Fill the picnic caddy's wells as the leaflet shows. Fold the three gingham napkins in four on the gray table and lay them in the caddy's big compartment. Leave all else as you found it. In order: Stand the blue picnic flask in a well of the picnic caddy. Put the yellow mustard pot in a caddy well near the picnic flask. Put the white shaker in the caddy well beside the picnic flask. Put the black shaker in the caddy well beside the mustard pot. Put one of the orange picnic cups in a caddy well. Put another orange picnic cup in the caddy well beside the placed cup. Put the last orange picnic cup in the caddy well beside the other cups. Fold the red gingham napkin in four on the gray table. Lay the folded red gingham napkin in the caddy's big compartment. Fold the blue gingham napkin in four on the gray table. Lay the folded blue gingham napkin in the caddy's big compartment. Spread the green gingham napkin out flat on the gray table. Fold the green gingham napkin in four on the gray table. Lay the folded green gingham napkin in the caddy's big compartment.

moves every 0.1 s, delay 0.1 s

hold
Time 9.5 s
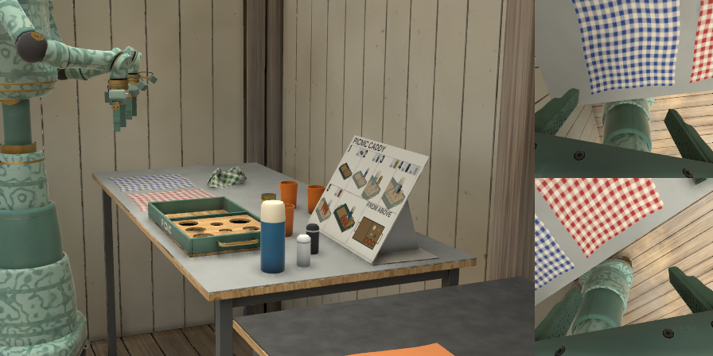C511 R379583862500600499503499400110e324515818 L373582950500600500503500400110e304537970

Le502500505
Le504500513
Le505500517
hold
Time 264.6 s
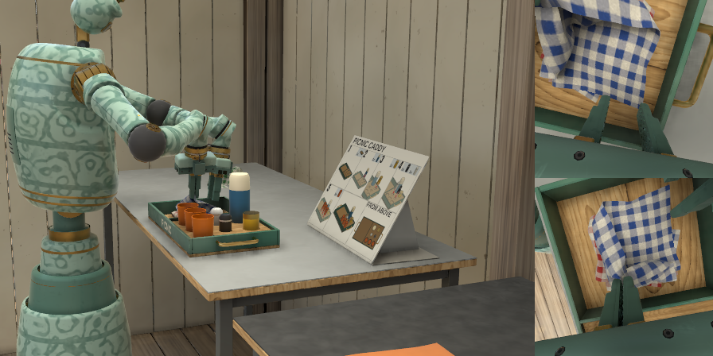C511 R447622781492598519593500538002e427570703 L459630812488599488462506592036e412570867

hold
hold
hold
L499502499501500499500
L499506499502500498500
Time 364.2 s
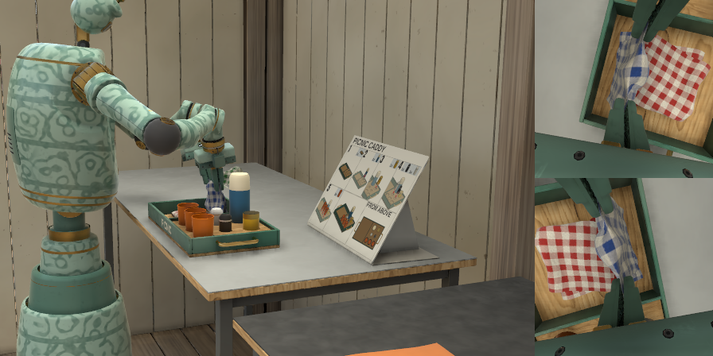C511 R465618788510597523592483535003e435567708 L456617810527595482411517458003e400589874

R488506495501500497500 L488506495501499497500
R488507496501500497500 L488506496501499497500
R488508496501501497500 L488508496501500498500
R488508495502501497500 L488509496501499498500
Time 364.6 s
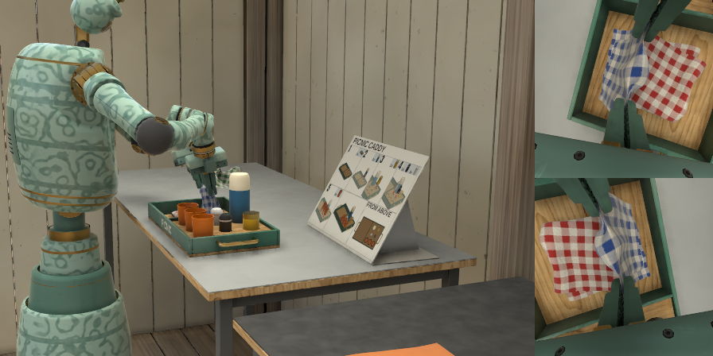C511 R460621786514596524592478534003e431566705 L451620808531594484412522457003e397593874

R487510495502501497500 L487510495502499497500
R487511495501500497500 L487511494502499497500
R488511495501500497500 L488511495501500497500
R488511496501501498500 L488511496501500498500
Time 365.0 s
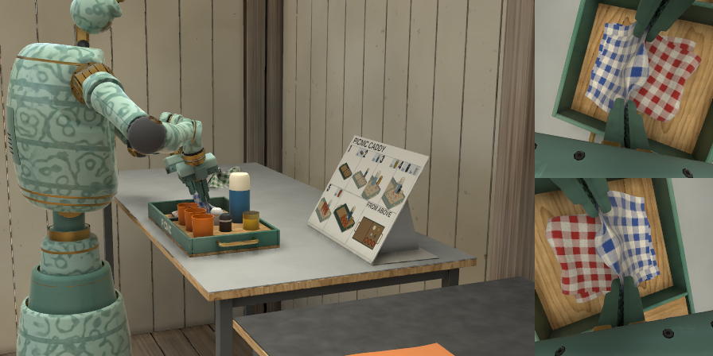C511 R455626784519595526591473532003e427565701 L446625806535593486414526457003e394596874

R489511496501501498500 L489511496501499498500
R490510496501500498500 L490510496501499498500
R490510496501500498500 L490510496500500498500
R491509496 L491509497500500498500
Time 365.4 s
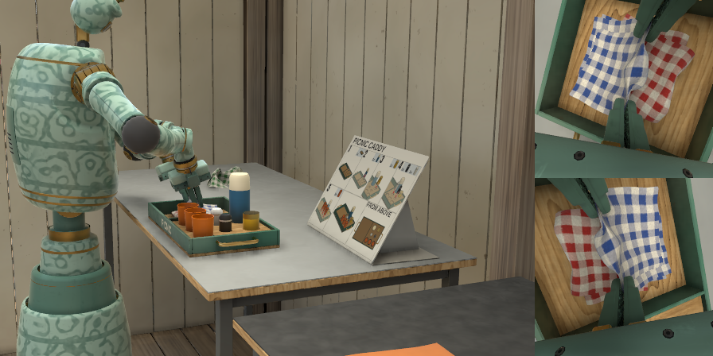C511 R450630782522594527590470531003e424565698 L441629804538592488415529456003e391599874

R492508497500500499500 L492509498
R492507498500500499500 L493507497
R493506498 L493506497
R494506498 L494505498
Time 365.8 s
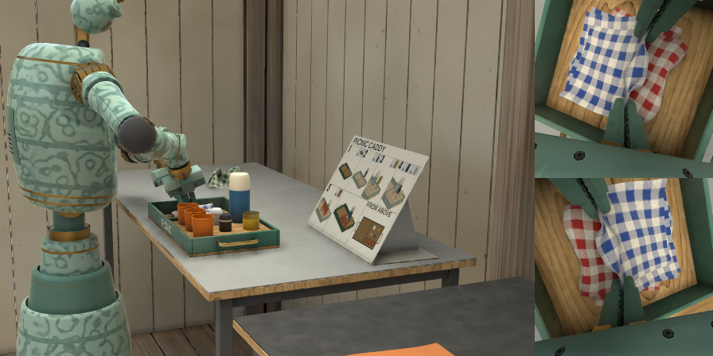C511 R447634781524593528590468531003e422565697 L438633803539591488415531456003e388601874

R496504498 L496504499
R497503499 L497503499
hold
hold
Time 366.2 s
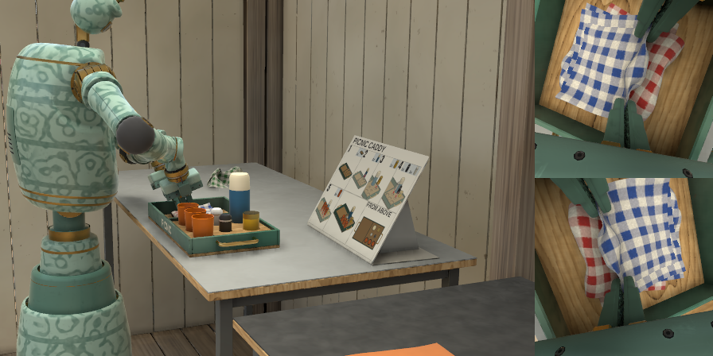C511 R445636780524593528589468531003e421565697 L436635802539591488415531456003e387602874

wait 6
R499499500500500501500 L498499499
R497499499499500502525 L497499499500500501525
R496498498499500503500 L496498499499501503500
R495497498499499504521 L495498498498501504527
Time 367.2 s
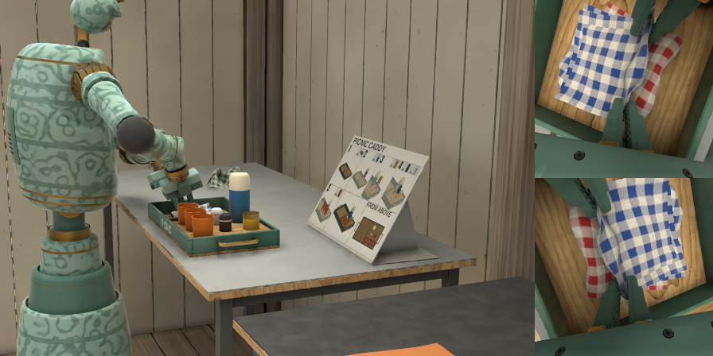C511 R444636780522594527590470531026e421565697 L436634802538592487415529456020e387602873

R494497498498499504500 L494498498498501504500
R492498497497499505500 L492497497498501505500
R490498496498499505500 L490497496498502505500
R490498496498499506503 L490498496498502506503
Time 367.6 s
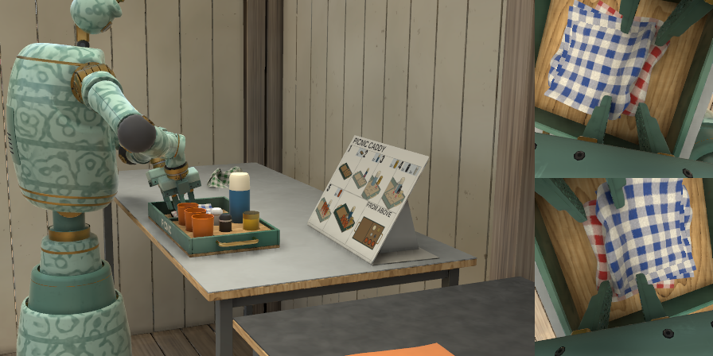C511 R442635779515596524591477533032e422564697 L433633801532593484413522457032e387602873

R491498496497499506500 L491498497498502506500
R493496498497499506500 L493496498498502506500
R495493499498499506500 L495492499498502506500
R497489500498499506500 L497488499498502506500
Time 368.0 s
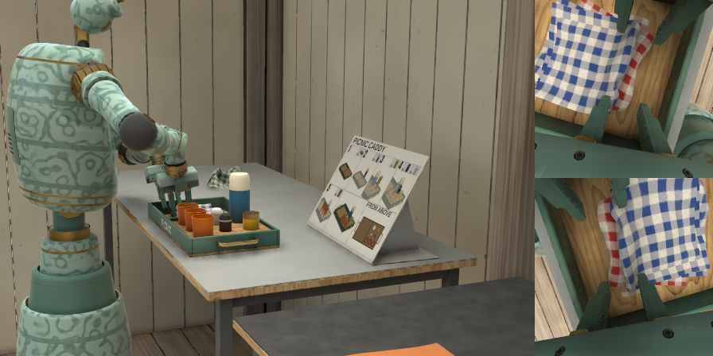C511 R438633778506598521593486535035e422563697 L429632799523595480410513459035e386602872

R499484500498499506500 L498485500498501505500
R499480501498499505500 L499481502498501505500
R501476502498499504500 L501475504499501504500
R504472504498499503500 L503471506500501504500
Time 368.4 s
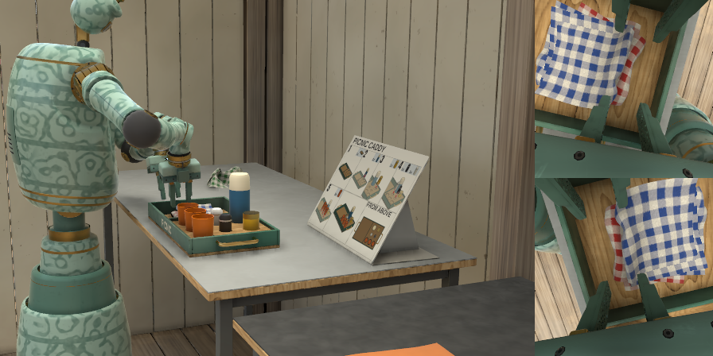C511 R438626778498598518593495537035e425561697 L429625800515596477408505461035e389600872

R507468506499499503500 L506468509500501504500
R509467507499499503500 L508467511501501503500
R508473506 L507473510501501502500e524473513
R506481504499500501500 L505481508501500502500
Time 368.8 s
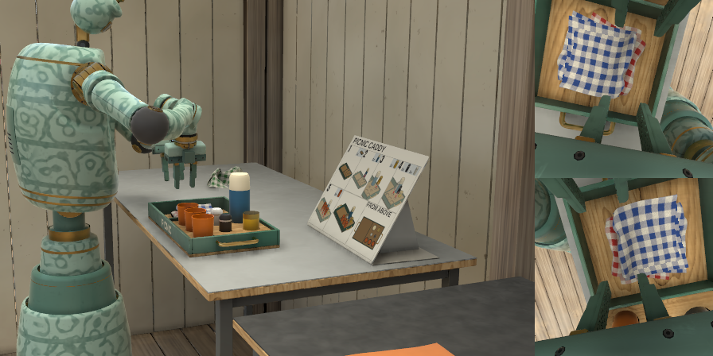C511 R441613780494598517592499538035e429559700 L431611804511597477407501462035e397593874

R503490502 L502490504
hold
L500499500
hold
hold
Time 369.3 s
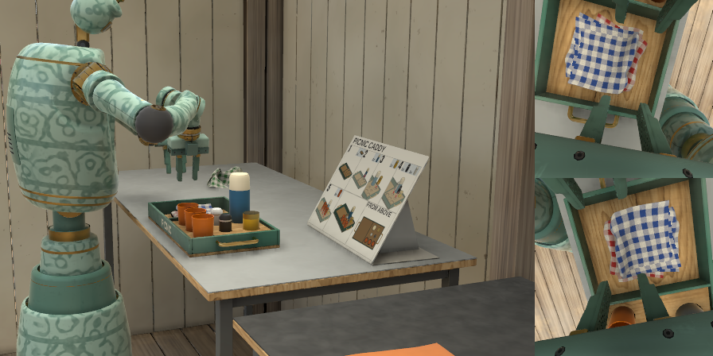C511 R442609781494599516593500538035e431559702 L432608805509597478407500462035e402586877

hold
B500503500
B500510501
B500520501
R499499502500500500500 B500531501
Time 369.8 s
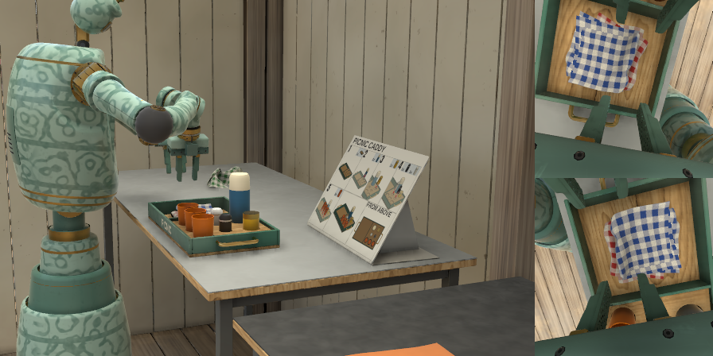C511 R442609782494598516592500538035e431559703 L432608806509597478408500462035e401586879

B499541502
B499550503
B499556503
B499559503
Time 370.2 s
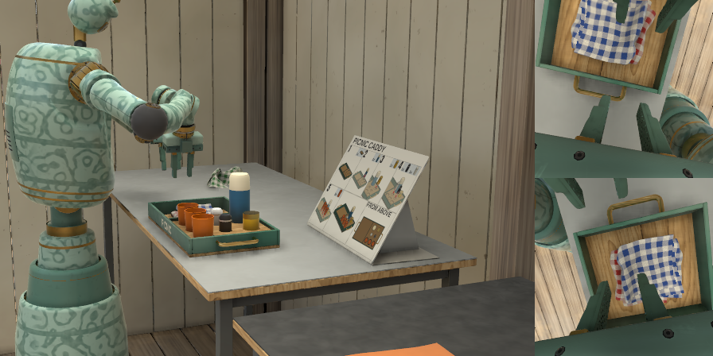C511 R436609798493598516592500539035e425559719 L426608822509597478408500461035e395586895

B499562503
B500563503
B500561503
B499557503
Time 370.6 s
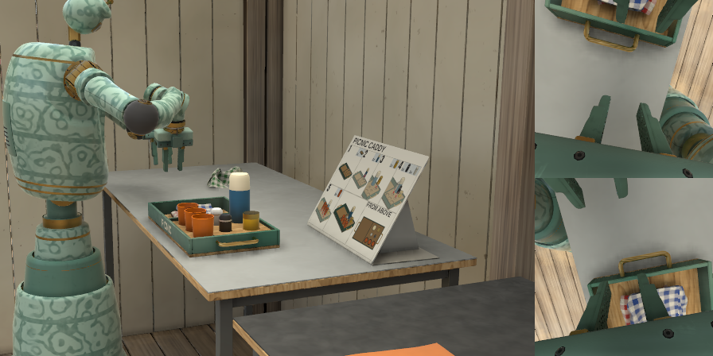C511 R426609823493598516592500539035e416559744 L415608847509597478408500461035e384586919

B499551503
B499544503
B500535502
B500525501
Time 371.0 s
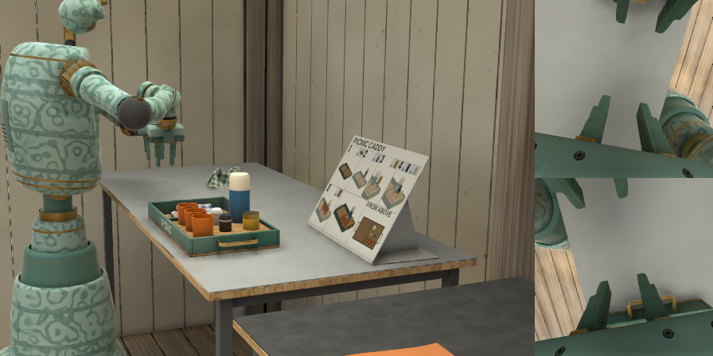C511 R417609845493598516592500540035e408559765 L406608869510597478408500460035e374586940

B500514501
hold
L500500498
hold
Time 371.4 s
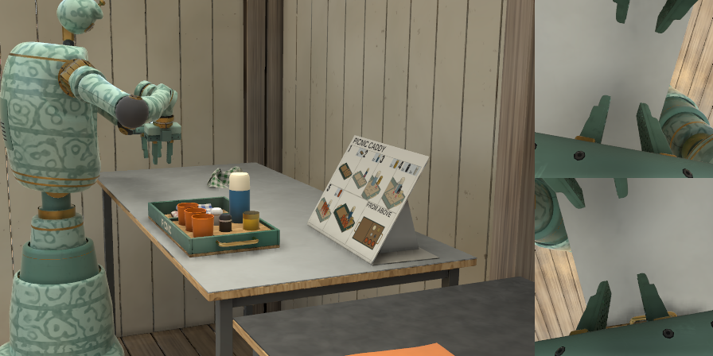C511 R414609852493599516591500541035e406559772 L404608876510597478409500459035e371586947

hold
R499499501
hold
hold
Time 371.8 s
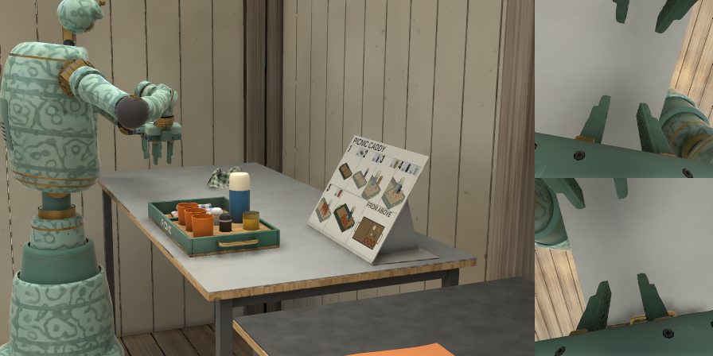C511 R415609852493598516591500540035e406559772 L404608876510597478409500459035e372586947

R502499503 L501499503
R505499508 L502499507
R510499514500500499500 L504499513500499500500
R515499520501499499503 L506499519500498499500
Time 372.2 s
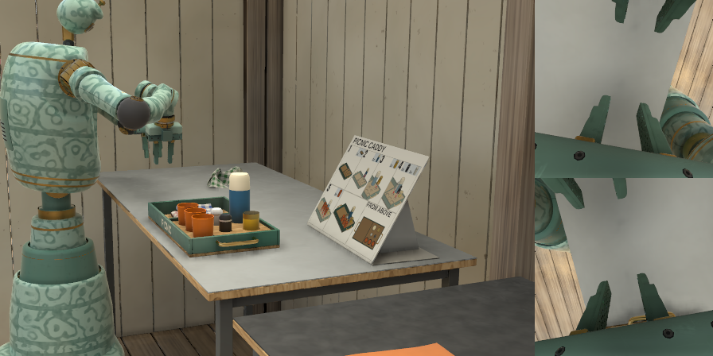C511 R416609854493598516591500541035e408561775 L405608877510597478409500459035e371586949

R520498525501499498500 L508498524
R522498529 L509498528501498499503
R524498532500499498500 L511498532501498499500e495500521
R525498534501498498500 L512498535501498499500e493502522
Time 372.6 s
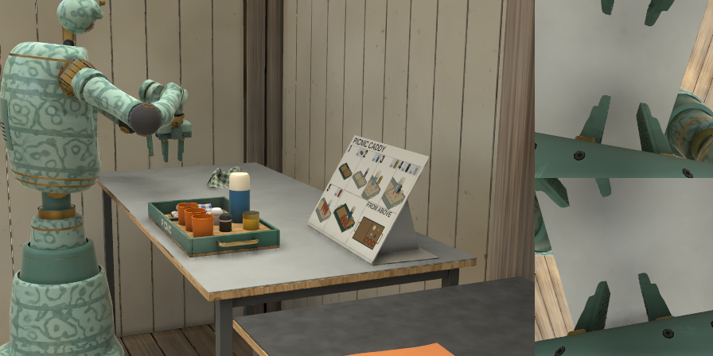C511 R423609863495598517591498541038e414566784 L408607886512597479410501457038e371586956

R526498535501499498500 L513498537501498499500e492500523
R525498534501499498503 L515497539501498499500e492499523
R524498532501498497500 L515497539500498499500
R523499531501498497500 L515498539501498498500
